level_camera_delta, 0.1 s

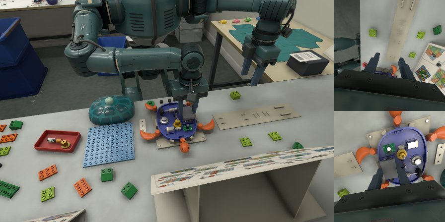R 66 453 455, 1 100 1, -98 1 -19, 38. L 269 347 504, 0 100 1, 18 1 -98, 53. Base. Camera 1316, -1 71 71, 100 2 0

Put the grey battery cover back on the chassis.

R500506495508500502463 B500500500
